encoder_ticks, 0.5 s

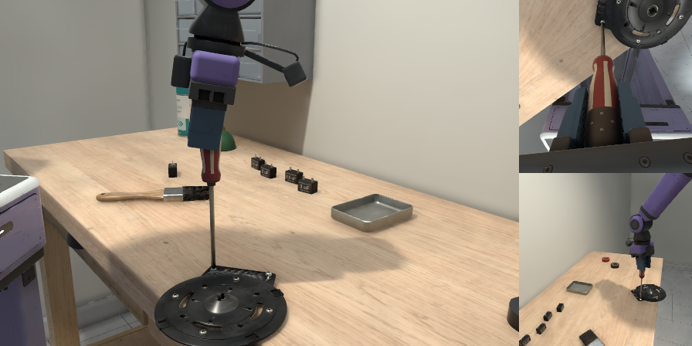R joints -20 24 0 118 1 48 4, 690 95 196, -15 -4 -99, 26 -97 0, 27. Camera 836 -495 331, -12 95 -29, 99 13 1
1826,2319,2047,3386,2059,2591,2089,27

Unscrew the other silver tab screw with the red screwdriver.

1888,2314,2159,3404,1864,2557,1584,18
